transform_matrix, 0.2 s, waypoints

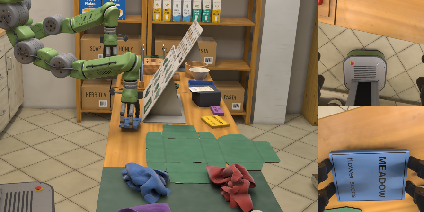R 557 -481 873, 1 0 -100, 40 92 0, 92, tips 18 -56 148, 18 52 147, -18 52 147, -18 -55 147. L 527 -53 1019, 0 0 -100, 0 -100 0, 126, tips 18 74 147, 18 -74 147, -18 -74 147, -18 74 147. Base. Camera 230 -2338 1592, 22 92 -33, 97 -22 3
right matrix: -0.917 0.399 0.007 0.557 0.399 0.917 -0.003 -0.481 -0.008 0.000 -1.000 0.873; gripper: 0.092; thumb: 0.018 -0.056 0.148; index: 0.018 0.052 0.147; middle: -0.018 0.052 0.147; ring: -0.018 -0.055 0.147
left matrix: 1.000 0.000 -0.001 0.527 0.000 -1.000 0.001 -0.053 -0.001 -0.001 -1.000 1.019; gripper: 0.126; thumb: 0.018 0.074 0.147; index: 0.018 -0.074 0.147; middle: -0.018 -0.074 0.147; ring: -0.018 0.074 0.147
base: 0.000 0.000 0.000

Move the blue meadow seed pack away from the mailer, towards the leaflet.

right matrix: -0.939 0.343 0.000 0.560 0.343 0.939 -0.001 -0.433 0.000 -0.001 -1.000 0.873; gripper: 0.077; thumb: 0.018 -0.025 0.146; index: 0.018 0.003 0.137; middle: -0.018 0.003 0.137; ring: -0.018 -0.002 0.137
left matrix: 1.000 0.000 0.000 0.527 0.000 -1.000 -0.001 -0.052 0.000 0.001 -1.000 1.019
